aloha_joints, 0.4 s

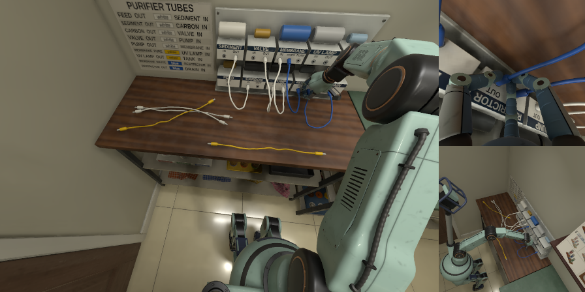R joints 16 37 70 20 42 -133, 671 -148 58, 42 7 -90, -25 97 -4, 10, tips 0 -25 140, 7 2 145, -6 2 145. Torso joints 173. Base. Head 6 60. Camera 44 215 566, 49 5 -87, 10 -100 0
[0.280, 0.637, 1.215, 0.355, 0.728, -2.313, 0.07, 0.000, -0.025, 0.140, 0.007, 0.002, 0.145, -0.006, 0.002, 0.145, 0.173, 0.000, 0.000, 0.000, 0.098, 1.052]

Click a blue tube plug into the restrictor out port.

[0.290, 0.507, 1.350, 0.361, 0.725, -2.311, 0.00, 0.000, -0.015, 0.137, 0.004, 0.003, 0.144, -0.004, 0.002, 0.144, 0.173, 0.000, 0.000, 0.001, 0.098, 1.050]
